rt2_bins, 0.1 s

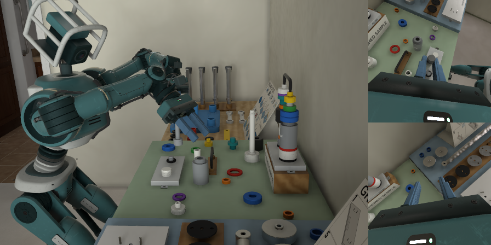R 514 -322 261, 63 -38 -67, -51 -86 1, 46. L 406 66 238, 13 -74 -66, -98 -18 0, 16. Base. Camera 577 -1297 596, -10 95 -29, 99 9 -5

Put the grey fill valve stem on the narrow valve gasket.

0 128 128 128 128 128 128 148 128 128 128 128 128 128 254 128 128 128
